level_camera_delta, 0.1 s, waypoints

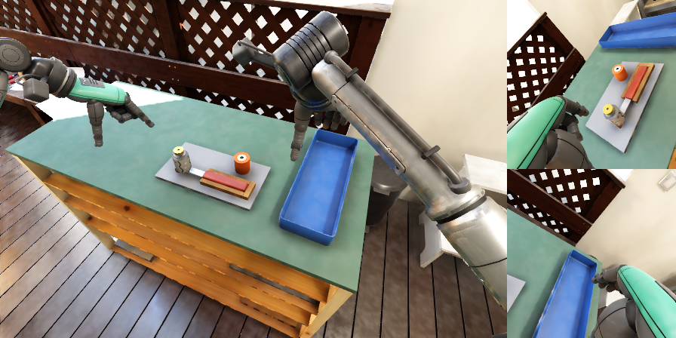R 105 304 364, 0 100 0, 56 0 83, 96, tips 15 -12 123, 21 106 124, 4 106 125, -13 107 122, -28 104 102. L -297 354 444, 2 100 -1, -82 0 -57, 72, tips 15 12 123, 15 -106 124, 6 -44 75, -10 -40 67, -21 -39 59. Base. Camera 541, -1 74 68, 100 1 0

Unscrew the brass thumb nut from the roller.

R500499500 L546516511501524500499t500500500i500500500m500500499r500500500l501500500 B499500500
